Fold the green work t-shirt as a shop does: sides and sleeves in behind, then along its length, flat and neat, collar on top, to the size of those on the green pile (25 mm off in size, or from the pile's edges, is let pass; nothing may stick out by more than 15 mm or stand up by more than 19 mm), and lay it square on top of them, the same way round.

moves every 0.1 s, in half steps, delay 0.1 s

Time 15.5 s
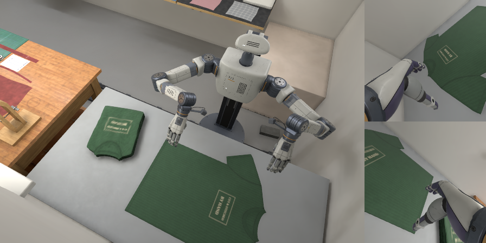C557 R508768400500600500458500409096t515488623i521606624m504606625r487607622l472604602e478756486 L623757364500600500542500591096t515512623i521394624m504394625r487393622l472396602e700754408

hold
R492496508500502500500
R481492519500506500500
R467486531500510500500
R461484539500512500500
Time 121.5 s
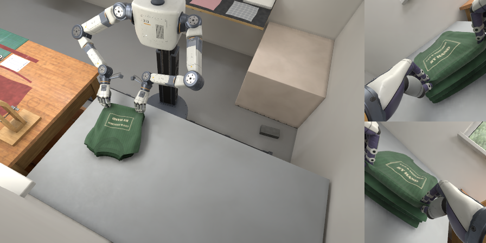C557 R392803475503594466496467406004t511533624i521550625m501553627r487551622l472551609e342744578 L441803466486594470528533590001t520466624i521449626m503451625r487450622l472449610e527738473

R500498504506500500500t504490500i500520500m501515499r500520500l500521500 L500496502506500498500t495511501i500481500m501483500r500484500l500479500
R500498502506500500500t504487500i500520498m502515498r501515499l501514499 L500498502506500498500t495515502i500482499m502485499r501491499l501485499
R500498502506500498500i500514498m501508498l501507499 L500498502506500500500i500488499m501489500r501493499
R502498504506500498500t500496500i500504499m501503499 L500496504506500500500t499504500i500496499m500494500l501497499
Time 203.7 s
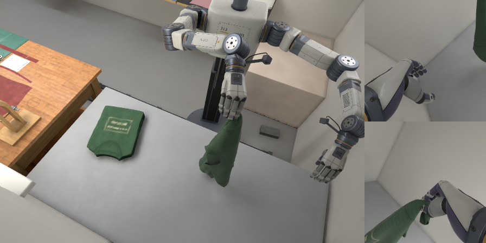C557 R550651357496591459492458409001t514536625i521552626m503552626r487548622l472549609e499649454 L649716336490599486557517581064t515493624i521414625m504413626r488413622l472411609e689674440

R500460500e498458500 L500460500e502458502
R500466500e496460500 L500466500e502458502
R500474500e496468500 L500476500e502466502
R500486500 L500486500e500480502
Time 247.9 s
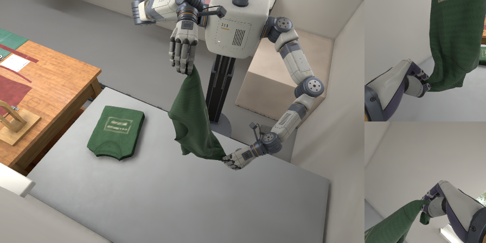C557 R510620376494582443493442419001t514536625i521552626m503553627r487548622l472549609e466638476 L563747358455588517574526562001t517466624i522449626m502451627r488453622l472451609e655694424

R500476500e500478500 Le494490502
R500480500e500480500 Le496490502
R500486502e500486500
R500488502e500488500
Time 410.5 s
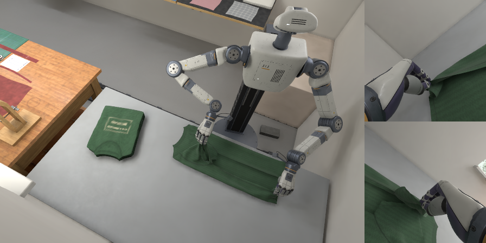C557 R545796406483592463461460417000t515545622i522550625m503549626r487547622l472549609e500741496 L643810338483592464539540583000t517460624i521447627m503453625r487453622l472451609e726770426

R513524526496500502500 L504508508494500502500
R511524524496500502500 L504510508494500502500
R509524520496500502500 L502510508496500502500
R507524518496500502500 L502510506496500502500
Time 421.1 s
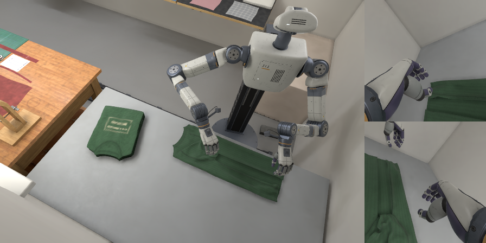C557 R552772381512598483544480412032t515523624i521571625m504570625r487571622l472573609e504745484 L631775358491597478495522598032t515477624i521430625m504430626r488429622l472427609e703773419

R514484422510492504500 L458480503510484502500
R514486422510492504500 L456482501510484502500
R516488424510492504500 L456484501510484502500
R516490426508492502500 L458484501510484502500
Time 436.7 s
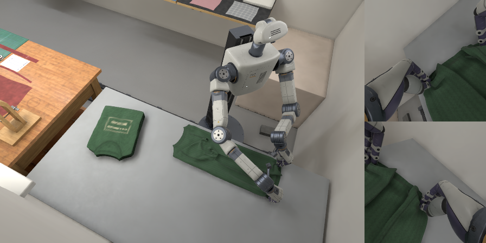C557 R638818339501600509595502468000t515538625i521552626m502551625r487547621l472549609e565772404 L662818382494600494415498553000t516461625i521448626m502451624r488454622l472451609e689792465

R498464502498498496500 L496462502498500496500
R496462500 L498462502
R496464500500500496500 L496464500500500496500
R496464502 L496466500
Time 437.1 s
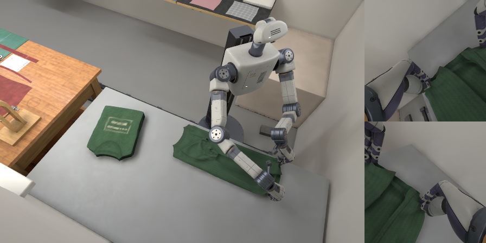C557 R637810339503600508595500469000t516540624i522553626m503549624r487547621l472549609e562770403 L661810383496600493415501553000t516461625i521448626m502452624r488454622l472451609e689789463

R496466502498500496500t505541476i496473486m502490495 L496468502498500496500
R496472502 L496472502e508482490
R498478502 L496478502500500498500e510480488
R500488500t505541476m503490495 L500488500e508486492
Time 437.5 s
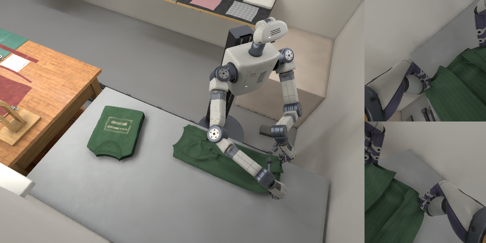C557 R637804339505600507595498469000t516540624i522553626m502548624r487547621l472549609e560769403 L660804383498600492415503553000t516461625i522448626m502452624r488454622l472451609e690786460

R500494500500500498500
R500500500
hold
hold
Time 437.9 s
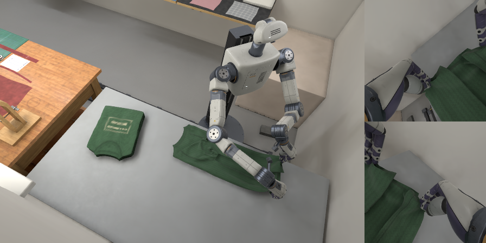C557 R637804339506600507595497469000t516541624i523553627m502547624r487547621l472549609e560769403 L660803383498600492415503553000t516461625i522448626m502452624r488454622l472451609e690785460

L500500500
hold
hold
hold
hold
hold
hold
hold
hold
hold
hold
hold
hold
hold
hold
Ri495472486
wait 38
R496488502 L496488502
R492476504 L490476504498500498500e504484490
R486466504498500498500 L482466505e509470482
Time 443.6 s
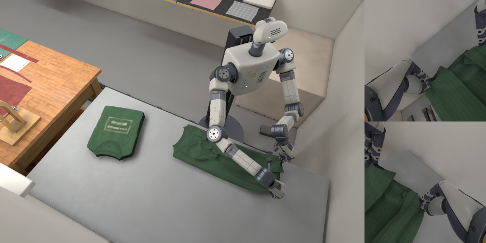C557 R636802340506600507595497469000t516542624i523554627m502548625r487547621l472549609e559769403 L660802383498600492415503553000t516461625i522448626m502452624r488454622l472451609e690784459

R482464507498500496500 L480464507498500496500e535430469
R478462509 L480462509e545406465
R476460511500500498500 L480458511500500496500e537398465
R474456513500500496500 L474456513500500498500e521404469
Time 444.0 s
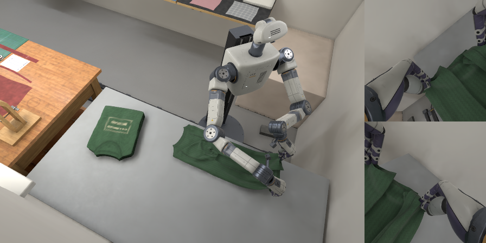C557 R633795341507600506595495469000t516542624i523554627m502548625r487547621l472549609e553767403 L656795385501600490415506553000t516461625i522448626m502452624r488454622l472451609e697768453

R470456513498500496500 L472456515500500496500e511408474
R468456513498500496500 L468454515500500496500e499412476
R466456513498500496500 L464454515498500496500e489418478
R462454515500500496500 L462454515e483416480
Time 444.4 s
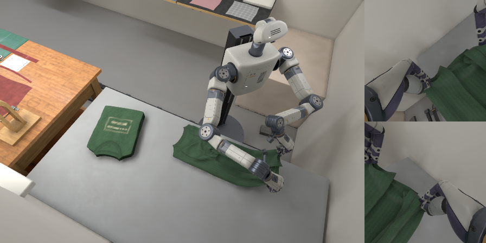C557 R627786344510599504595492469000t516542624i523554627m502548625r487547621l472549609e546766404 L650786387504599489416509553000t516461625i522448626m502452624r488454622l472451609e697750448

R462456517500500496500 L460458517500500496500e480420485
R460458517498500496500e458488509 L461458519500500496500e474426487
R458460517498500496500e456486511 L461460519498500496500e470434491
R458462517498500496500 L459462519498500496500e470440493
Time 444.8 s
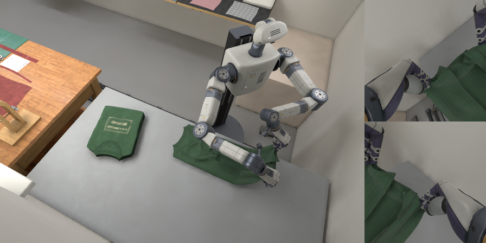C557 R619777347513599503594488469000t516542624i523554627m502548625r487547621l472549609e537764406 L642777391506599488416512553000t516461625i522448626m502452624r488454622l472451609e692734445

R459468519500500496500 L459466519e462444493
R460470517500500496500 L460470517500500496500e466448497
R460474515500500496500 L460474517e466452499
R464476515m503489494 L462476517498500496500e462456499
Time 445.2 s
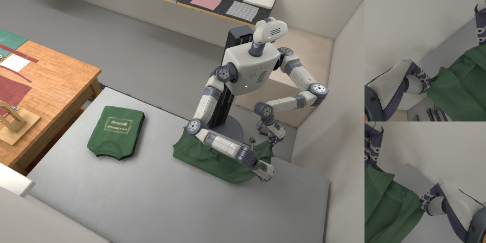C557 R611770351516599502594485469000t516542624i523554627m502548625r487547621l472549609e529762408 L634770395509599486416515553000t516461625i522448626m502452624r488454622l472451609e685724444

R464480515498500498500 L466480515e462454501
R470486515 L468484513e468462503
R474488511500500498500 L474488511500500498500e474472503
R484494506 L484492506e482488501
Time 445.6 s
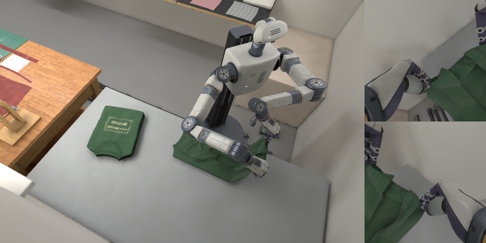C557 R604767354517598501594484469000t516542624i523554627m504549625r487547621l472549609e523761411 L627766398510598485416517552000t516461625i522448626m502452624r488454622l472451609e678716444

Le494496500
hold
L502500500
hold
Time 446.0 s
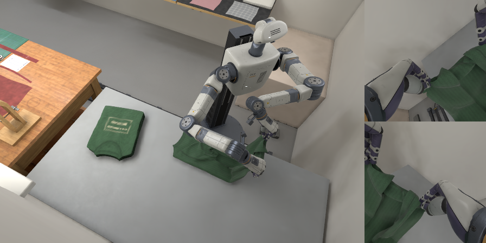C557 R603766354518598501594483469000t516542624i523554627m504549625r487547621l472549609e523761412 L626766398511598485416517552000t516461625i522448626m502452624r488454622l472451609e677716444

hold
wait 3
R500498500
hold
hold
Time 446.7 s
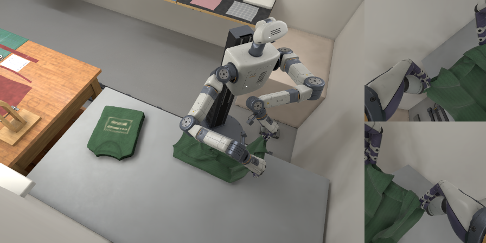C557 R603766354518598501594483469000t516542624i523554627m504549625r487547621l472549609e523761412 L626766398511598485416517552000t516461625i522448626m502452624r488454622l472451609e677716444

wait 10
B499500500
B494495500
B485486500
B474477500
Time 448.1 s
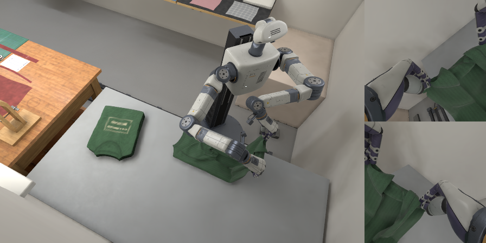C557 R601766355517598501594484469000t516542624i523554627m504549625r487547621l472549609e520761413 L624766399511598486416517552000t516461625i522448626m502452624r488454622l472451609e674716446

L490498504 B464469499
R492496504498500498500 B457462499
R496498504 B453459499
B453459499
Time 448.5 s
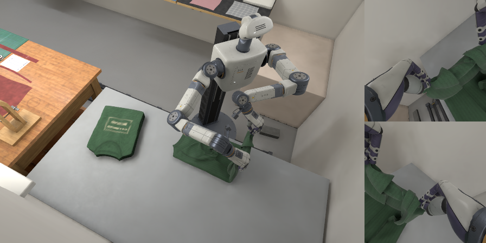C557 R579766365518598501594483469000t516542624i523554627m504549625r487547621l472549609e499761423 L602766410511598485417517552000t516461625i522448626m502452624r488454622l472451609e654716455

B456461499
B461465500
B469472500
B479482500
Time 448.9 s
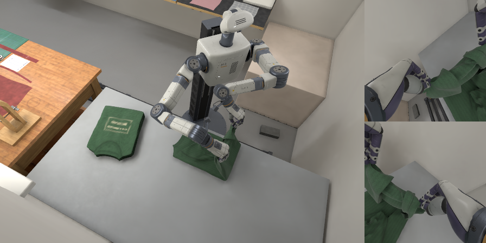C557 R558766375519598500593482469000t516542624i523554627m504549625r487547621l472549609e479761433 L581766419511598485417518553000t516461625i522448626m502452624r488454622l472451609e634716465

B490492499
hold
hold
hold
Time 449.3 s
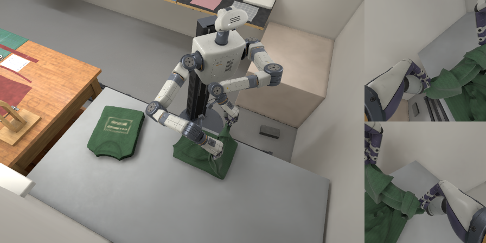C557 R556766376518598501593483469000t516542624i523554627m504549625r487547621l472549609e476761434 L579766420511598485417517553000t516461625i522448626m502452624r488454622l472451609e631716466

hold
hold
hold
hold
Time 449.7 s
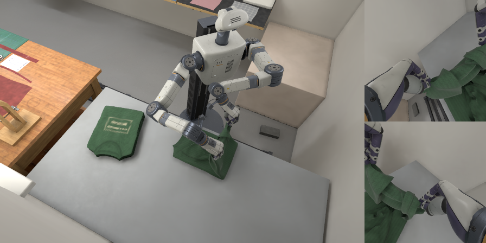C557 R555766376518598500593483469000t516542624i523554627m504549625r487547621l472549609e476761434 L579766421511598485417517553000t516461625i522448626m502452624r488454622l472451609e631716466

hold
hold
hold
R500500500
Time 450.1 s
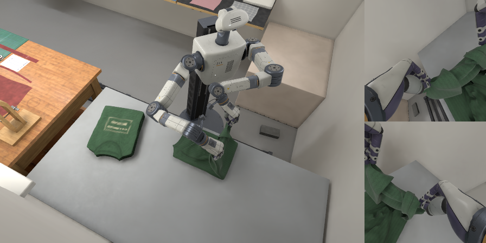C557 R555766376518598501593483469000t516542624i523554627m504549625r487547621l472549609e476761434 L579766420511598485417517553000t516461625i522448626m502452624r488454622l472451609e631716466

R504500498 L504500498 B499499500
R506500498 L506500498 B498498500
R506500498 L508500496 B497498500
R508500496 L508500496 B496497500
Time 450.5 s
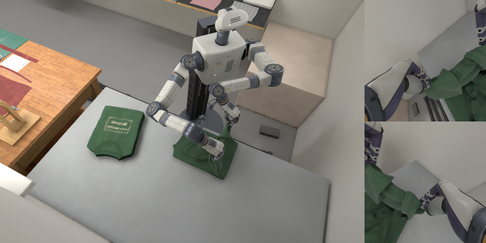C557 R556766376518598501593483469000t516542624i523554627m504549625r487547621l472549609e476761434 L579766420511598485417517553000t516461625i522448626m502452624r488454622l472451609e631716467

R512498496 L510500496 B496496500
R514498494 L512500494 B495495500
R514500492 L516500492 B494495500
R516500492 L518500493 B493494500
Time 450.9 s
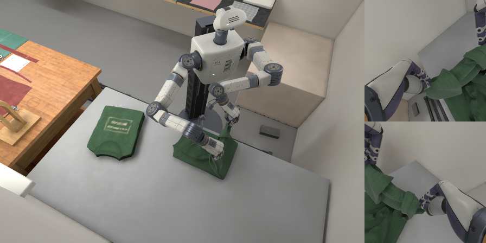C557 R556766376518598501593483469000t516542624i523554627m504549625r487547621l472549609e476761434 L579766420511598485417517553000t516461625i522448626m502452624r488454622l472451609e630716468

R520500493 L518500493 B492493500
R522500491 L520500491 B492492500
R520500489 L522500489 B491492500
R522500487 L524500487 B490492500
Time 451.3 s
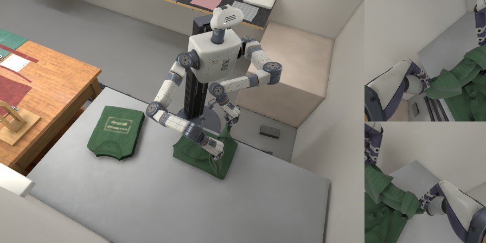C557 R555766376518598501593483469000t516542624i523554627m504549625r487547621l472549609e475761434 L579766420511598485417517553000t516461625i522448626m502452624r488454622l472451609e629716470

R526500489 L526500489 B490491500
R528498489 L526498489 B490490500
R528500487 L526500487 B489490500
R528500487 L528500487 B488490500
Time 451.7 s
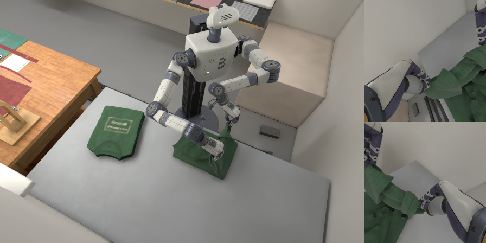C557 R556766376518598501593483469000t516542624i523554627m504549625r487547621l472549609e475761434 L579766420511598485417517553000t516461625i522448626m502452624r488454622l472451609e628716474

R530500487 L530500487 B488490500
R532498487 L532498487 B488489500
R532500485 L532500485 B487489500
R530500483 L532500485 B487489500
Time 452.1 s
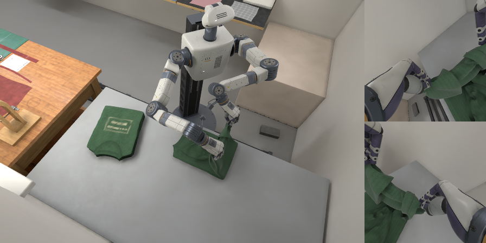C557 R556766376518598501593483469000t516542624i523554627m504549625r487547621l472549609e475760434 L579766420511598485417517553000t516461625i522448626m502452624r488454622l472451609e626716478

R532498485 L532500487e518494507 B487488500
R532498485 L532498485 B487488500
R532502485 L532500483 B486488500
R532500485 L534500485 B486488500
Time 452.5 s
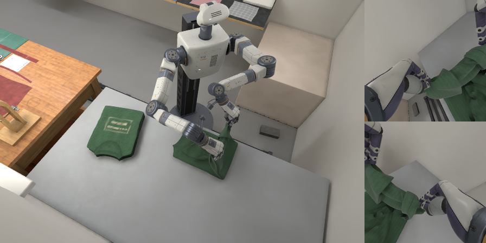C557 R555766376518598501593483469000t516542624i523554627m504549625r487547621l472549609e475759435 L579766420511598485417517553000t516461625i522448626m502452624r488454622l472451609e624715483

R534500487 L534500485 B487488500
R534498485 L534500485 B487488500
R534500485 L532500483 B487489500
R532500485 L532500485 B487489500
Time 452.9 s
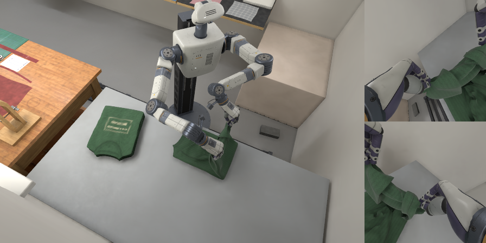C557 R555766376518598501593483469000t516542624i523554627m504549625r487547621l472549609e476757437 L579766420511598485417517553000t516461625i522448626m502452624r488454622l472451609e621716487

R530498487 L532498487 B488489500
R530498485 L530500487 B488489500
R528502485 L528500487 B488489500
R530500487 L530500487 B488490500
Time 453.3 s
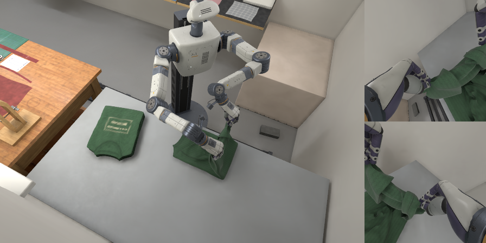C557 R555766376518598501594483469000t516542624i523554627m504549625r487547621l472549609e476754439 L579766420511598485417517553000t516461625i522448626m502452624r488454622l472451609e618717492

R528500489 L528500487e512494508 B489490500
R528498489 L526500489 B489490500
R524500487 L524498487 B490491500
R520500489 L522500489 B491492500
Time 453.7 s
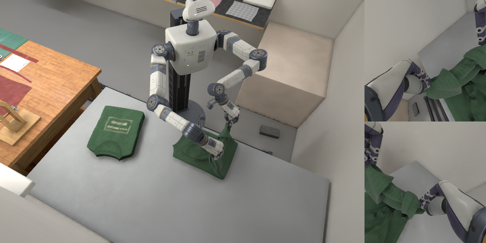C557 R555766376518598501593483469000t516542624i523554627m504549625r487547621l472549609e477752441 L578766421511598485417517553000t516461625i522448626m502452624r488454622l472451609e615716495

R522500489 L522500489 B491493500
R522500489 L522502491 B492493500
R520500493 L520500493 B493493500
R514500492 L516500492 B493494500
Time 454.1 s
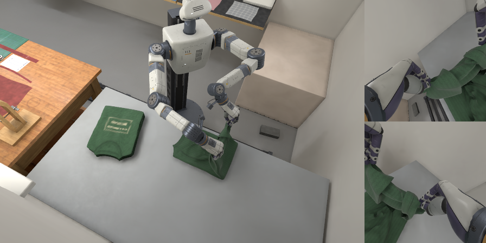C557 R555766376518598501593483469000t516542624i523554627m504549625r487547621l472549609e478749443 L579766421511598485417517553000t516461625i522448626m502452624r488454622l472451609e613717498

R514500494 L514500494 B494495500
R514498496 L512498496 B495495500
R512500496 L510500496 B496496500
R510502496 L508500494 B496497500
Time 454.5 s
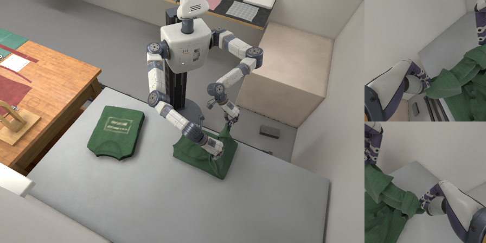C557 R555766376518598501593483469000t516542624i523554627m504549625r487547621l472549609e478748444 L578766421511598485417517553000t516461625i522448626m502452624r488454622l472451609e611717500

R506500496 L506500496 B497498500
L506498500
L504500500 B499499500
hold
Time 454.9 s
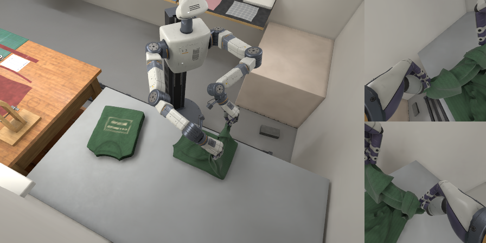C557 R555766377518598501593483469000t516542624i523554627m504549625r487547621l472549609e479747445 L579766421511598485417517553000t516461625i522448626m502452624r488454622l472451609e611717501

hold
R500500500
hold
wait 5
R490504504500500498500 L490504504500500498500
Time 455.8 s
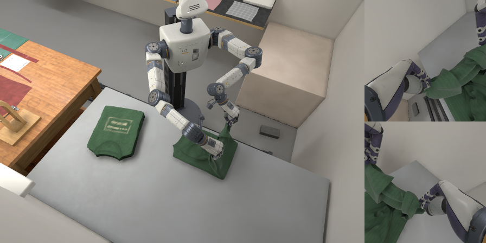C557 R555766376518598501593483469000t516542624i523554627m504549625r487547621l472549609e479747445 L578766421511598485417517553000t516461625i522448626m502452624r488454622l472451609e610717501

R480506509498500496500 L480506509498500496500
R470510513498500496500 L470510513498500496500
R466512515498500496500 L466512515498500496500
R466516515498500494500 L466516515498500494500
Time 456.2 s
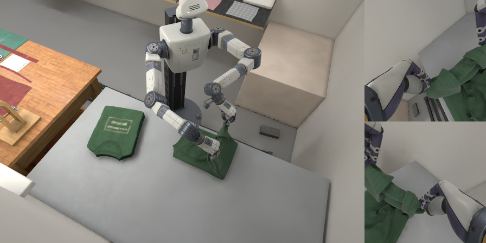C557 R550768379521598499593480469000t516542624i523554627m504549625r487547621l472549609e471753445 L573768423513598484417520553000t516461625i522448626m502452624r488454622l472451609e608718499

R464520517498500494500 L466520517498500494500
R462524517498500494500 L462524517498500494500
R460526517498498494500 L460526517498500494500
R458528517498498492500 L458528517498500492500
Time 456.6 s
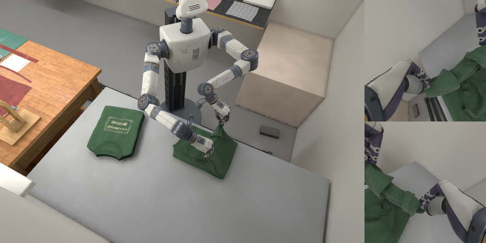C557 R543772382525597497592475470000t516542624i523554627m504549625r487547621l472549609e460761447 L566772426518597482418525552000t516461625i522448626m502452624r488454622l472451609e604720497

R458532517498500492500 L458530517498500492500e468508485
R461536519498500492500 L458534517496500492500
R463536519498500492500 L461536519496500492500
R462538517498500492500 L463540519498500492500e469538483
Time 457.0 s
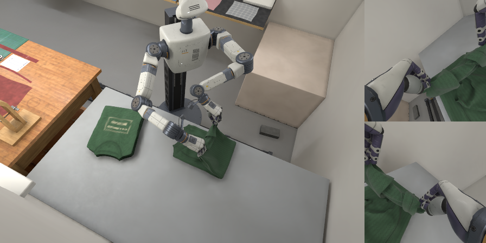C557 R535779386530595495591470470000t516542624i523554627m504549625r487547621l472549609e450770452 L558779430523595479420531551000t516461625i522448626m502452624r488454622l472451609e597722493

R462540515496500492500 L462542517498500494500e469550483
R462542515496498494500 L464542515498500494500e472560485
R464544517498498494500 L466544515496500492500e470560487
R468544515498500492500 L468544515496500492500
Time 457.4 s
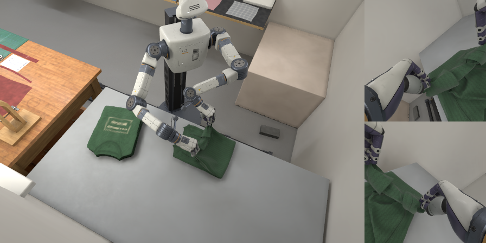C557 R527787389535593493589464472000t516542624i523554627m504549625r487547621l472549609e441776458 L551787433528593478421536551000t516461625i522448626m502452624r488454622l472451609e591733490

R470546515498500492500 L470546515496500492500
R472544511498500492500 L472542511496500492500e470552495
R474542511498500494500 L474542511498500494500e468546495
R478542509498500494500 L478542511498500494500e472530497
